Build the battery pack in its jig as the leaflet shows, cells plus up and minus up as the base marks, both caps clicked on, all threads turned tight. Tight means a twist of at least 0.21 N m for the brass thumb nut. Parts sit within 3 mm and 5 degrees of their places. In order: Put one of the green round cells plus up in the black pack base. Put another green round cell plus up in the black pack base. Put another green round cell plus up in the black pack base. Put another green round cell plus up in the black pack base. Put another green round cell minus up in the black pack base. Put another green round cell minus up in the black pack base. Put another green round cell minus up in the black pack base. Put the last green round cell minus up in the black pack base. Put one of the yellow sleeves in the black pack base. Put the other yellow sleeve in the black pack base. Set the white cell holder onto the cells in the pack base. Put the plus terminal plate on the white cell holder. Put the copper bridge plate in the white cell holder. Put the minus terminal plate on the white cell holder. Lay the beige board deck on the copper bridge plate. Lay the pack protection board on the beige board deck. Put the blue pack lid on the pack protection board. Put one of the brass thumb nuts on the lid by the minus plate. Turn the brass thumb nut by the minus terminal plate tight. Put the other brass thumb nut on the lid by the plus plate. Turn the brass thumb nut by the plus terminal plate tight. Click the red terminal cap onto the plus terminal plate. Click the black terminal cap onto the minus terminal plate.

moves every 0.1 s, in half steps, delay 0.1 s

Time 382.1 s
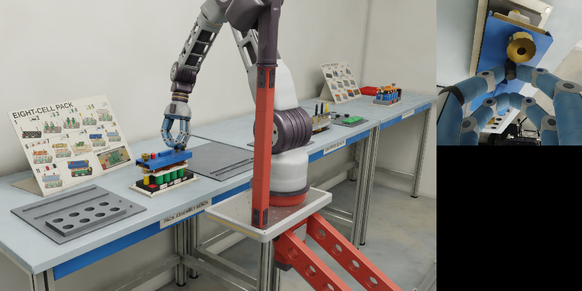C516 R461603609488594468593500463009t519489646i518514646m482504645r482495645e513478578

R500512500
R500508500
hold
R500500500
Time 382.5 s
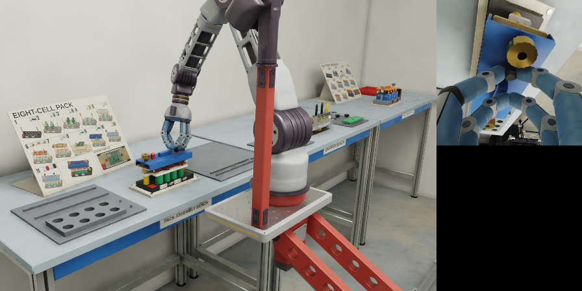C516 R461605609487594468593500462009t519490646i518514646m482504645r482495645e512478579

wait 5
R500506500
R500510500
R500512500
R499514499
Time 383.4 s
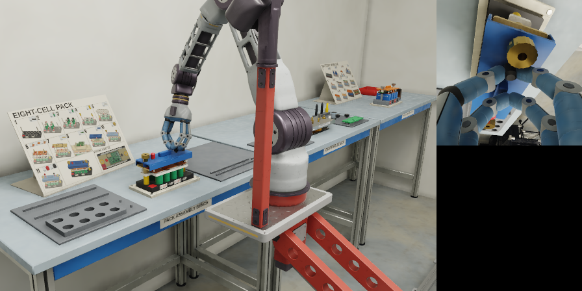C516 R461605609487594469593500462009t518490645i518514646m482504645r482495645e512478579

hold
Rt500525487
R501512499
hold
Rt500519490i500470484m500472482r500527483
